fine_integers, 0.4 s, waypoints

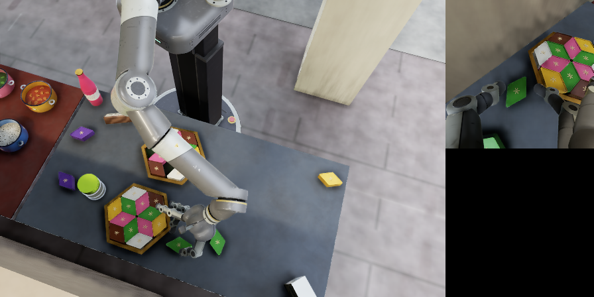R 567 477 886, 59 -30 -74, -44 -90 2, 55, tips 0 -40 176, 30 124 157, 0 38 178, -30 123 159. Camera 628 681 2034, -33 -23 -92, -60 80 2
56737,47686,88595,27113,-6118,10298,5461,0,-3982,17584,3034,12439,15733,0,3809,17836,-3034,12265,15889

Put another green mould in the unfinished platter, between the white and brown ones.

57132,47960,83572,27233,-6193,10481,5514,0,-3998,17589,3034,12370,15772,0,3767,17768,-3034,12520,15641
